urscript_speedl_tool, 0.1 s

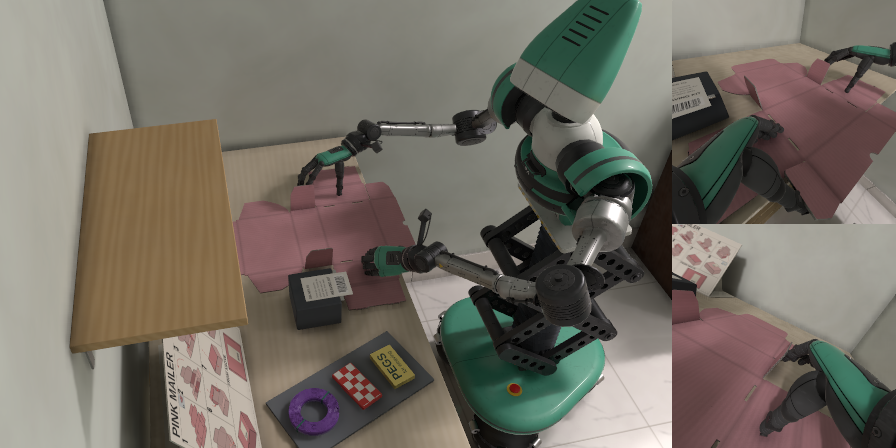R -38 1246 1519, -27 87 -41, -87 -40 -28, 96, tips 15 -12 123, 21 95 126, 4 106 125, -13 107 122, -28 104 102. L 144 1254 1244, 12 78 61, 99 -6 -13, 96, tips 16 14 122, 22 -106 124, 4 -106 125, -11 -108 121, -28 -104 102. Base. Camera 1285, 0 67 74, 100 0 0

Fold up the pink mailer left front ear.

speedl(in_tool([0.036, -0.003, 0.011, 0.19, -0.19, -0.60]), a=5) # right
rq_move(3) # right
set_thumb([0.000, 0.000, 0.000]) # right
set_index([0.000, 0.000, 0.000]) # right
set_middle([0.000, 0.000, 0.000]) # right
set_ring([0.000, 0.000, 0.000]) # right
set_little([0.000, 0.000, 0.000]) # right
speedl(in_tool([0.043, -0.018, 0.003, 0.01, -0.14, -0.73]), a=5) # left
rq_move(0) # left
set_thumb([0.000, 0.000, 0.000]) # left
set_index([0.000, 0.000, 0.000]) # left
set_middle([0.000, 0.000, 0.000]) # left
set_ring([0.001, -0.001, 0.009]) # left
set_little([0.000, 0.000, 0.000]) # left
set_base([0.000, 0.000, 0.00])
